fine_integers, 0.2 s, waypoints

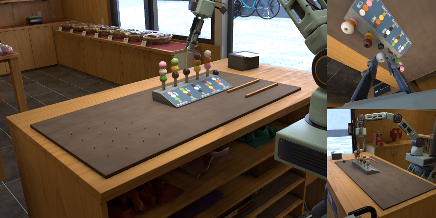R 670 -87 206, 16 30 -94, -89 46 0, 26. Base. Camera -357 881 468, 73 -58 -35, -63 -77 -5
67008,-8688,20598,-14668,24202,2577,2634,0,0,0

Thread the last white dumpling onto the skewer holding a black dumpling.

67082,-8452,20546,-14677,24205,2575,2068,1,20,0
